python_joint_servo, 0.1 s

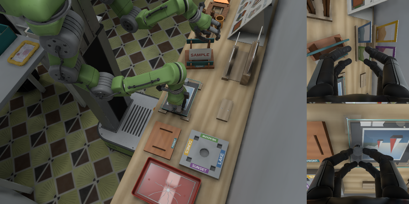R joints -19 -22 45 90 123 142 52, 409 -88 51, 6 0 -100, -2 100 0, 20, tips 19 -17 147, 18 18 147, -18 8 143, -18 -8 143. L joints -5 -37 58 108 23 -123 -139, 456 246 191, 49 28 -82, 86 -5 50, 32, tips 19 24 147, 18 -24 147, -18 -24 146, -18 24 146. Torso joints 706. Base. Camera 596 -561 986, -28 42 -86, 92 39 -11
right.servo_j([-0.332, -0.380, 0.783, 1.573, 2.155, 2.479, 0.906])
right.gripper.move(0.020)
right.move_thumb(0.019, -0.017, 0.147)
right.move_index(0.018, 0.018, 0.147)
right.move_middle(-0.018, 0.008, 0.143)
right.move_ring(-0.018, -0.008, 0.143)
left.servo_j([-0.095, -0.649, 1.012, 1.890, 0.401, -2.143, -2.418])
left.gripper.move(0.032)
left.move_thumb(0.019, 0.024, 0.147)
left.move_index(0.018, -0.024, 0.147)
left.move_middle(-0.018, -0.024, 0.146)
left.move_ring(-0.018, 0.024, 0.146)
torso.move(0.706)
base.move(0.000, 0.000, 0.000)

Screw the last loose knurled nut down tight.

right.servo_j([-0.328, -0.341, 0.711, 1.625, 2.063, 2.563, 1.357])
right.gripper.move(0.005)
right.move_thumb(0.018, -0.013, 0.145)
right.move_index(0.018, 0.009, 0.144)
right.move_middle(-0.018, 0.011, 0.144)
right.move_ring(-0.018, -0.010, 0.144)
left.move_thumb(0.018, 0.025, 0.147)
left.move_middle(-0.018, -0.023, 0.146)
left.move_ring(-0.018, 0.023, 0.146)
